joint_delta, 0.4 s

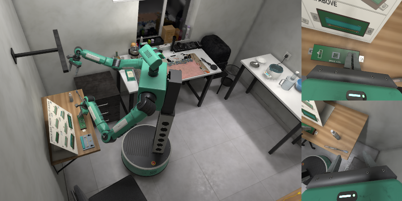R joints 58 20 -21 62 -125 95 -48, 797 -248 1012, 24 44 -87, 89 -46 1, 70. L joints 40 18 -55 93 14 -96 77, 649 118 836, 43 22 -87, 46 -89 0, 4. Torso joints 682. Base. Camera 95 1255 2459, -3 -66 -75, -99 -8 11

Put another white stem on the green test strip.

L500500500501500499500511 B500500500
